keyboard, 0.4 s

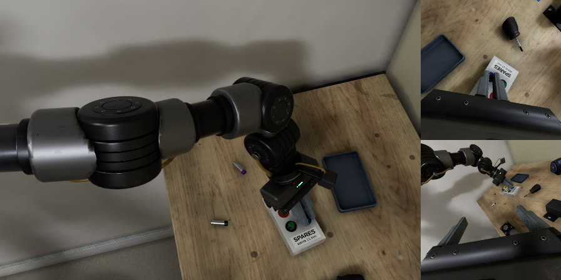R -33 637 -48, 8 30 95, 92 35 -19, 110. L 122 806 282, 33 88 -35, -72 0 -69, 10. Camera 855, -7 87 50, 100 8 0

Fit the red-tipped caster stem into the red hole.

L> a7 r23 w3 x10
